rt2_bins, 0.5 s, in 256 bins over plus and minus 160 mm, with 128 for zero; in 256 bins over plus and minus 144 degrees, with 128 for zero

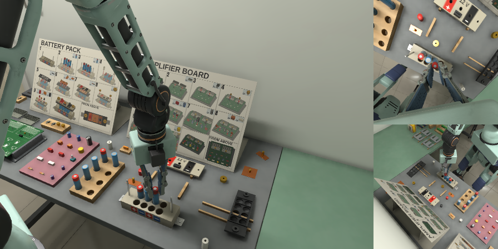R 388 49 96, 0 0 -100, 90 -43 0, 17. Base. Camera 81 -350 675, 58 55 -59, 70 -72 2

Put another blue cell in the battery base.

0 128 128 118 128 128 128 238 128 128 128
